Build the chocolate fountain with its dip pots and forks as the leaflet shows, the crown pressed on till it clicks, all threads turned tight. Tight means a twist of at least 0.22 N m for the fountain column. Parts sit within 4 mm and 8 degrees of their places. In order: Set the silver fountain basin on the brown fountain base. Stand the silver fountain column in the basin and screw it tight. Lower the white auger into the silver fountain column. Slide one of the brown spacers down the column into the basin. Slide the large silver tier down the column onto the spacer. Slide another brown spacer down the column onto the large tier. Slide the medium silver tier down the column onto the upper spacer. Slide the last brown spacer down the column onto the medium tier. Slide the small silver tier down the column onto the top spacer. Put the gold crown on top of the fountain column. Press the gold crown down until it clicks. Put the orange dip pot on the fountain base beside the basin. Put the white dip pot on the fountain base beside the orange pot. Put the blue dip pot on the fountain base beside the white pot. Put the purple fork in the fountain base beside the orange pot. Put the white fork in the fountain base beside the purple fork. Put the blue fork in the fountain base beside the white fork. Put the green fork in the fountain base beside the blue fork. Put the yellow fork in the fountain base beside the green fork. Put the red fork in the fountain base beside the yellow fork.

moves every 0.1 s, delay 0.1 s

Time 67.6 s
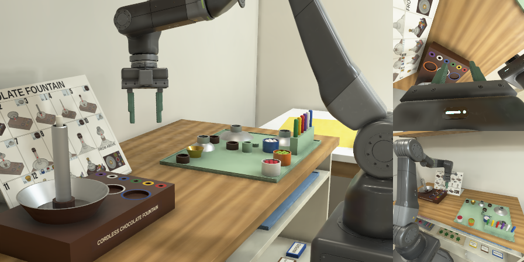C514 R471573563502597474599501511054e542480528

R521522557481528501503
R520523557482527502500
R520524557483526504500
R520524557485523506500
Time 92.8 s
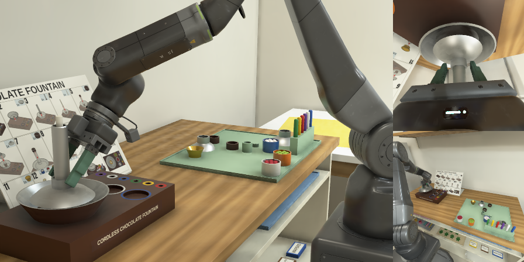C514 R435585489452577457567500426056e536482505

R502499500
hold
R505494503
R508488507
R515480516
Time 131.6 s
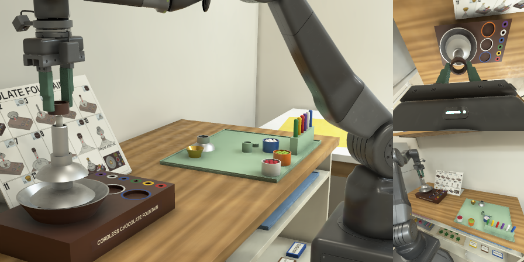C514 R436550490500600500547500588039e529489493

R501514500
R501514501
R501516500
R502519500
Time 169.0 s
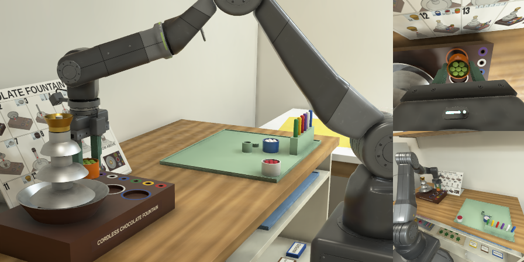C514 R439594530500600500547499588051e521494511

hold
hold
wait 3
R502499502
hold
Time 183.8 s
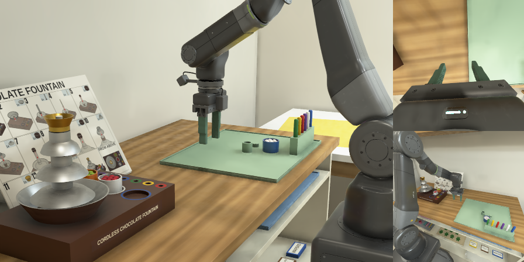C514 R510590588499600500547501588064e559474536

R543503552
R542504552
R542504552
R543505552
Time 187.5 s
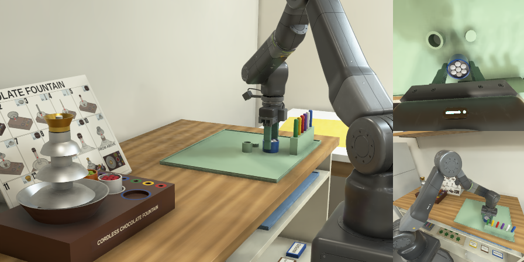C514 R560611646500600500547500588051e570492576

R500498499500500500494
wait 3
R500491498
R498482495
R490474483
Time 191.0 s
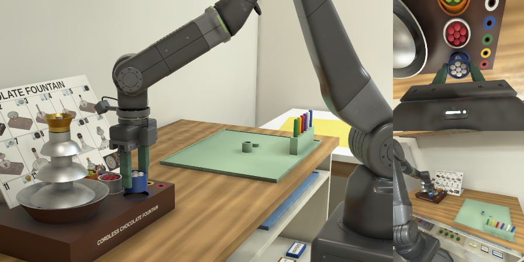C514 R468594513500600500547500588051e541479503

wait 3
R502499502
hold
R502499502
hold
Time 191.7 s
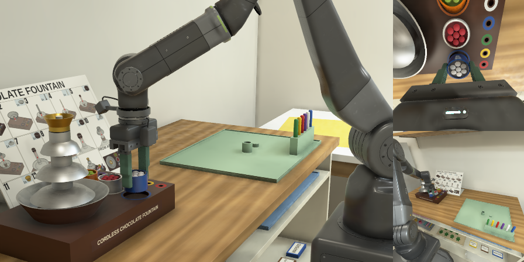C514 R468594514500600500547500588051e541479503

hold
hold
R501504499
R501510499
R501512500
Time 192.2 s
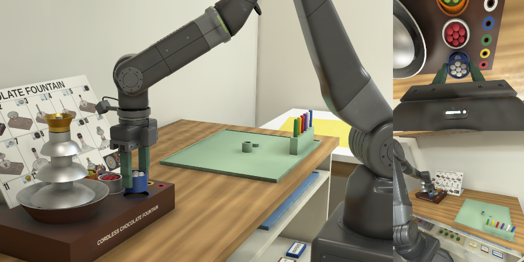C514 R468595514500600500547500588051e540479503

R501509500
R502504500
R502501500
hold
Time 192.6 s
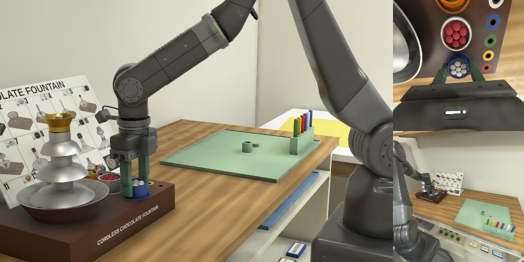C514 R468600514500600500547500588051e538481503

hold
R501500501500500500513
hold
hold
R501500500
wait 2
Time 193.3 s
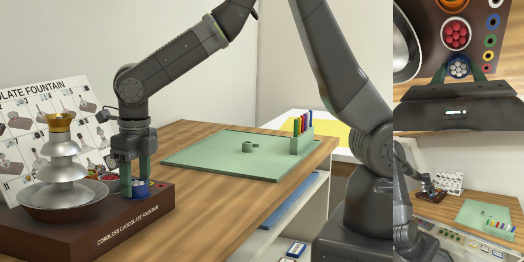C514 R468600514500600500547500588057e538481503

hold
hold
R501490500
R502481501
R507478507
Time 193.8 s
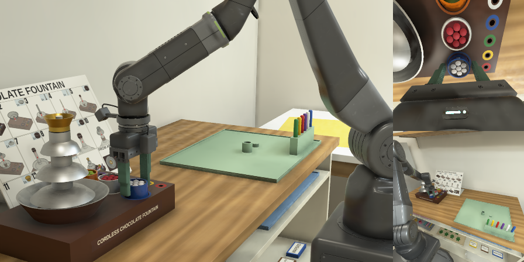C514 R468597514500600500547500588064e539480503

R513479516501500501500
R524481530
R534484542501500502500
R539488549501500503500
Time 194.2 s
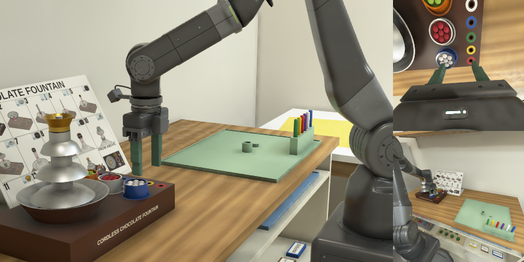C514 R476589523499600501547500588064e547475506

R541491551501500502495
R542492552502500502500
R541493553502500503486
R541493552502500503500
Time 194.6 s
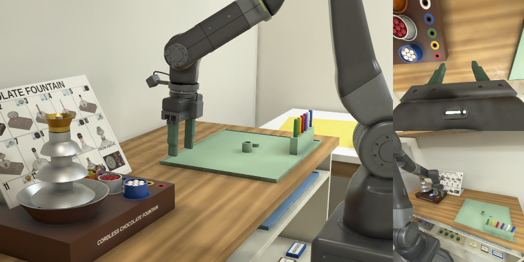C514 R494585545494600502547500588062e561469513

R541494552503500503488
R541495552503500503500
R541495553502500503490
R541495553502500504500
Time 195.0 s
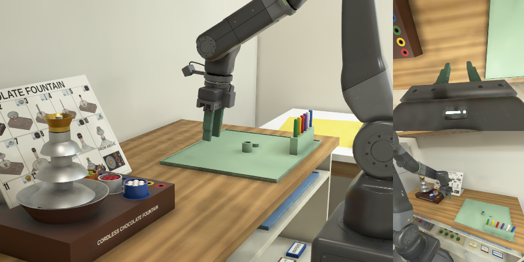C514 R512583567489599505547500588030e573466518

R541495552503500504494
R541495552503500503500
R540495553503500503500
R540496553503500503500
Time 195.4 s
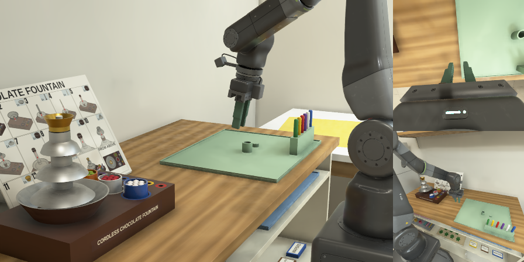C514 R531580590483598508547501588023e580465523

R541496553502500503500
R541497553502501503500
R540497553503501504500
R540497552503500503500
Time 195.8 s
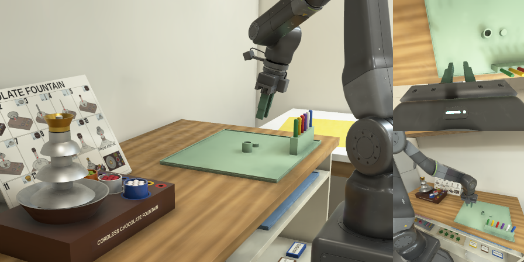C514 R549579613478597511547501588023e582467533

R541497552502500503500
R540497552502500503500
R540498552502500502500
R540499551502500502500
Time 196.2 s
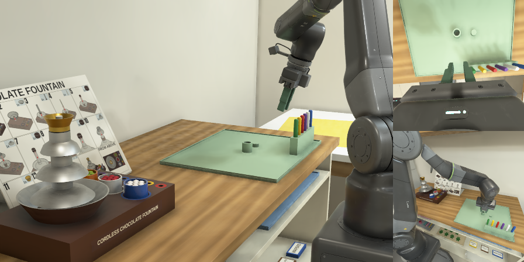C514 R565578632474595514547500588023e586471547

R539500549502500502500
R535502543501500502500
R528504535501501501500
R518506523501501501500
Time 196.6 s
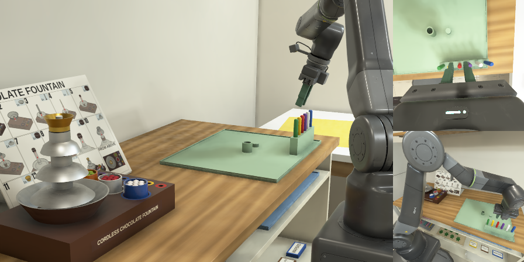C514 R584579656470594515547501588023e592478563

R510506511
R504503504501500500500
R501500500
hold
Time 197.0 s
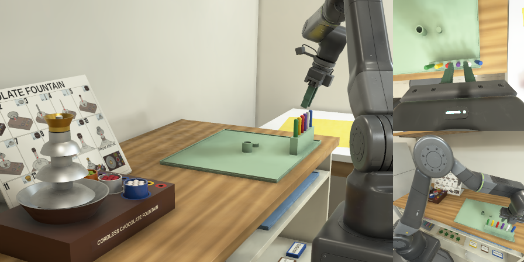C514 R588581661470594516547500588023e594482569

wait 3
R499499499
R498499498
hold
hold
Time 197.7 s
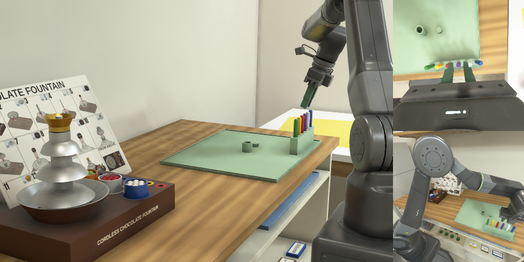C514 R588581660470594516547500588023e594482569

hold
R500509499
R500519499
R500522499
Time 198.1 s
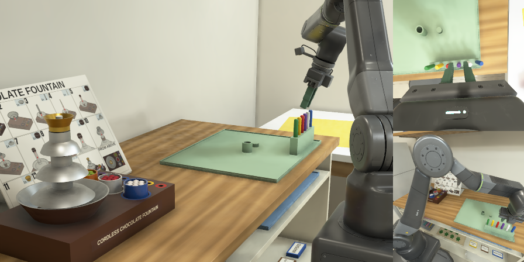C514 R588581660470594516547500588023e594482569

R500518499
R500510498
hold
hold
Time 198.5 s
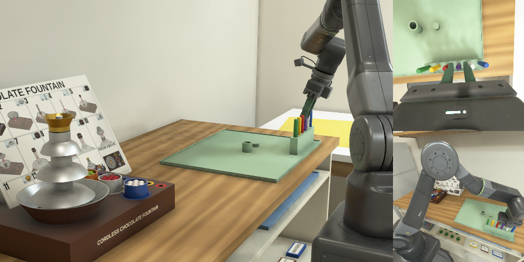C514 R588590660470594516547500588023e594485573

R500499499500500500485
hold
hold
hold
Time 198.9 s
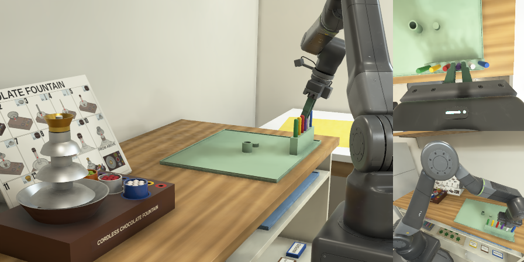C514 R588590660470594516547500588013e594485573

hold
R500499499500500500496
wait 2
R500491499
R500482499
R500470499
R499464498
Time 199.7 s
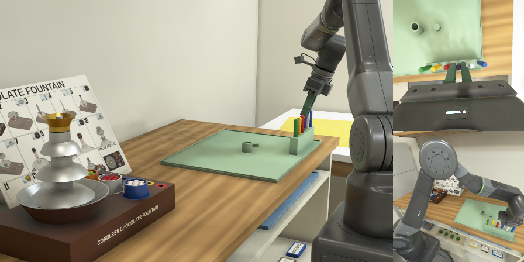C514 R588588660470594516547500588012e594484571

R491468495
R481477491
R465486483
R451490476
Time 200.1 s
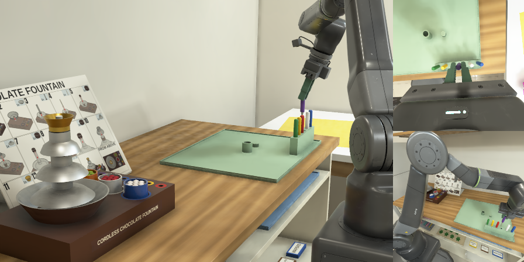C514 R585575659470594516547500588012e593479565

R444493471
R444495468
R445496466
R446497465
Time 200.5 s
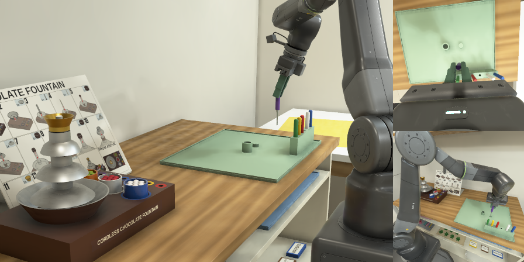C514 R560571648470594516547500588012e585474554

R447498464500501500500
R447498464
R448498463
R448499461
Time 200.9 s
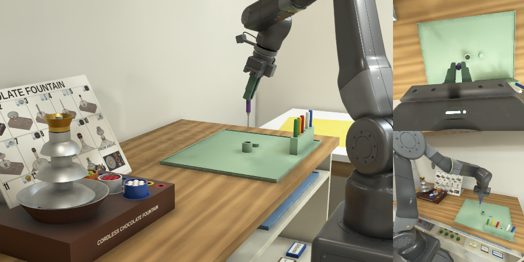C514 R539570635471594517548500588012e578471544

R449499460500500501500
R450499460
R451500460
R451500459
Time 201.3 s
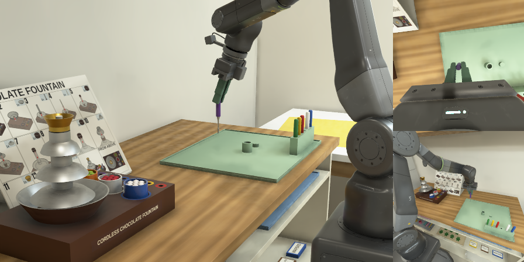C514 R513570617470594517548500587012e572470536

R451500458500501500500
R452500457
R453500456
R454500456
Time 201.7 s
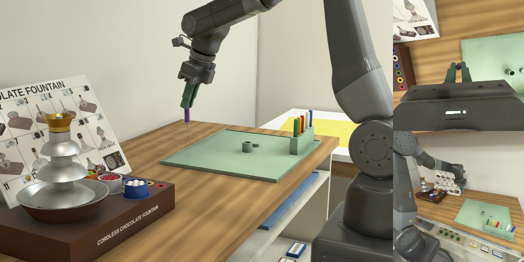C514 R491570599471594517549499587012e564470530

R455500455
R455502454
R456502453
R458502453500501501500
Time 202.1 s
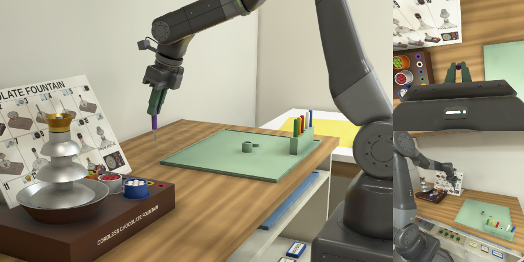C514 R473571582471594517549499587012e555473524

R459503453
R462505453
R468506458
R475506465
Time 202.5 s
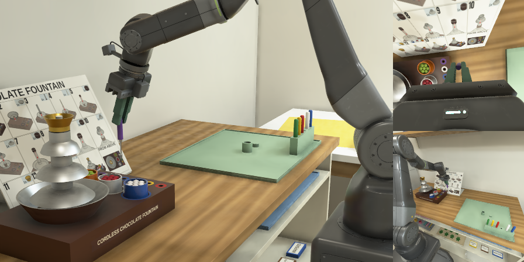C514 R451573559471594518550499586012e545477517

R485507477
R493507488
R498504496
hold
